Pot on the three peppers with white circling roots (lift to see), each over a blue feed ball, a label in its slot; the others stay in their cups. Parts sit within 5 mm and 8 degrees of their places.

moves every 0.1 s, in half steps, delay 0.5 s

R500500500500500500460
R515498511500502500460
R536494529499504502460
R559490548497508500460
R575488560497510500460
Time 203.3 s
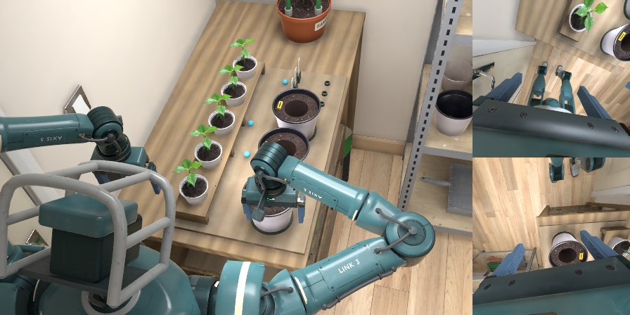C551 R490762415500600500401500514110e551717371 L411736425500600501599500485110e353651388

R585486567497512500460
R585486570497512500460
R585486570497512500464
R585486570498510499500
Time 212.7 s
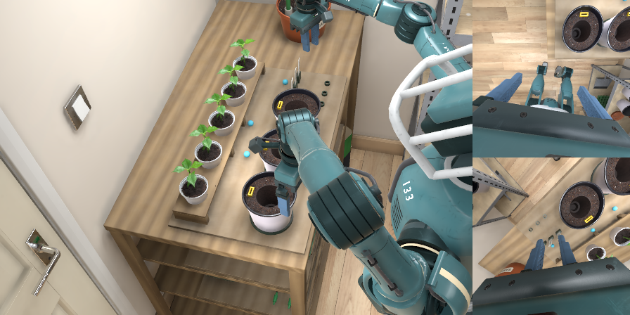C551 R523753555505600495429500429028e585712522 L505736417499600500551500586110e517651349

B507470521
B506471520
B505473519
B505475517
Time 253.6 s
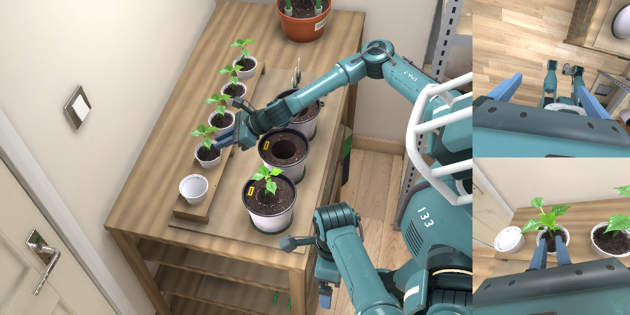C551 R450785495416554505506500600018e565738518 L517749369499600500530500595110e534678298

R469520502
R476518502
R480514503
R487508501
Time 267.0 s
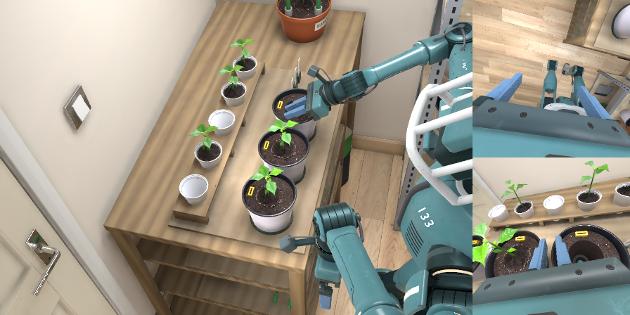C551 R501778516417555514517500599018e619735525 L517749369499600500530500595110e534679298

R427534570500518500500e406502486
R440542552e422508485
R454536533503504500500e442506485
R475524517e467508491
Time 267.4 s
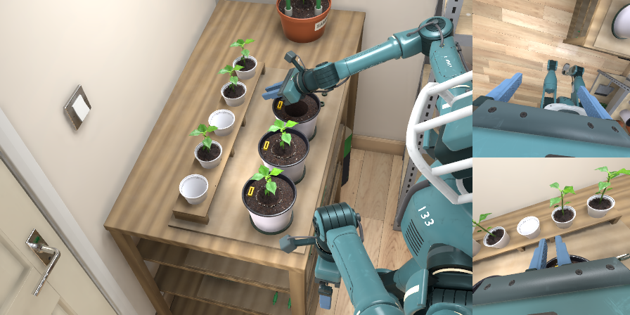C551 R486777537424554535542500591018e601730527 L517749369499600500530501595110e533678298

Re488504496
hold
R500500497
hold
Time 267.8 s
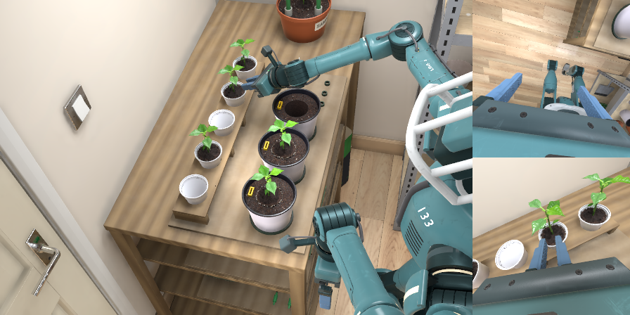C551 R471783552429555545554501584018e583731525 L517749369499600500530501595110e534679298

hold
hold
R487510508499500502500
R474518516
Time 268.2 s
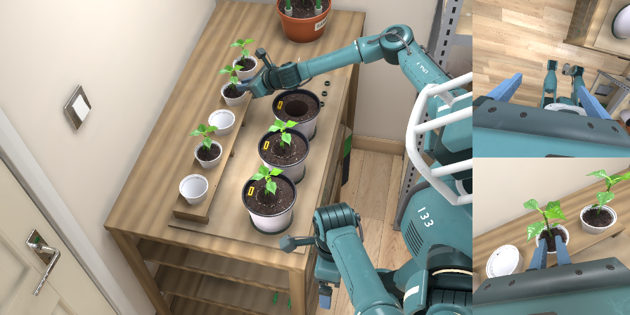C551 R468785554430554546555499584018e578732524 L517749369499600500530500595110e534679298

R470522518
R474518516
R479516515
R483514513
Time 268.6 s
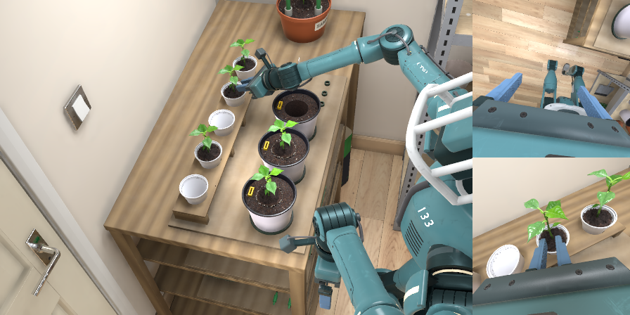C551 R468786554430554546554500584018e578732524 L517749369499600500530500595110e534679298

R490508507
hold
hold
R500500500500500500489
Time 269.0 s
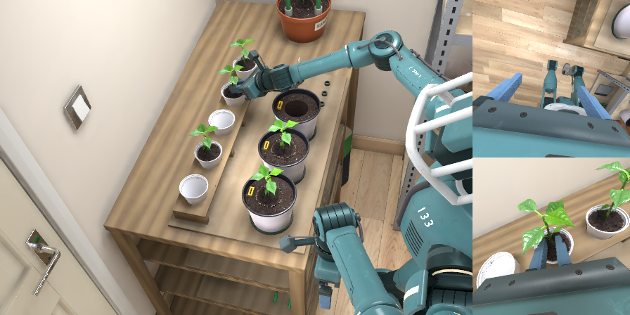C551 R462790557429554546554500584018e572734521 L517749369499600500530500595110e534679298

hold
hold
hold
hold
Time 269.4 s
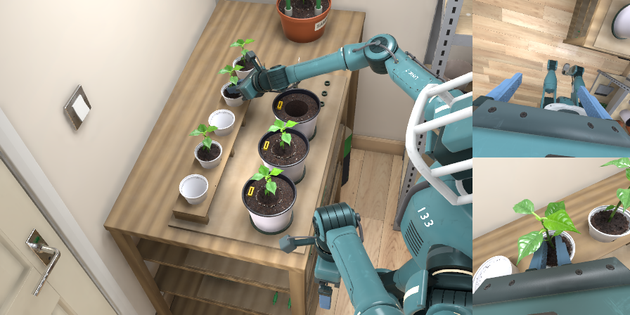C551 R460791558429554546554500584018e568735520 L517749369499600500530500595110e534679298

hold
R500472500
R500444500e508466503
R500428500
R503438500
R500464500498500499500
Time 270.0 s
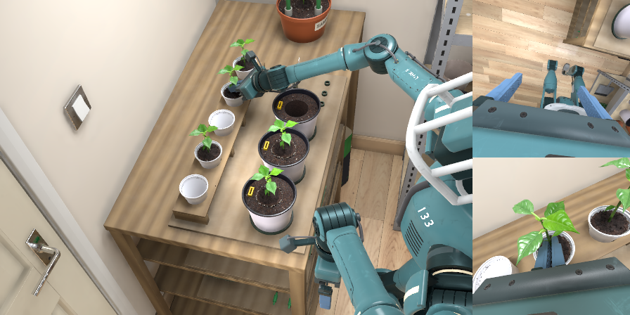C551 R460791559429554546554500584005e568735520 L517749369499600500530500595110e534679298

hold
hold
R500500500
hold
